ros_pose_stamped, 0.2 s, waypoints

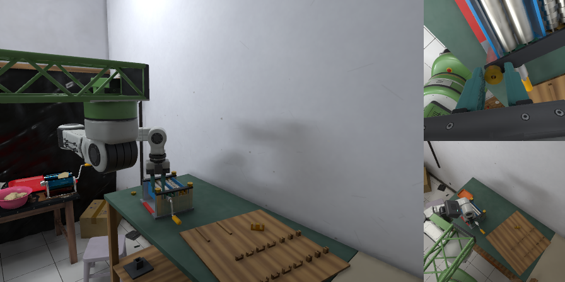R 589 152 138, 0 0 -100, 86 -51 1, 31. Base. Camera -2 -701 569, 72 67 -21, 69 -73 4
pose: {position: {x: 0.5893, y: 0.1517, z: 0.1379}, orientation: {x: 0.870, y: 0.493, z: 0.000, w: 0.003}}
gripper: {position: 0.0308}
base: {forward: 0.0000, left: 0.0000, turn_left: 0.000}

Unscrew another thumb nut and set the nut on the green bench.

pose: {position: {x: 0.5895, y: 0.1519, z: 0.1376}, orientation: {x: 0.961, y: 0.277, z: 0.000, w: 0.003}}
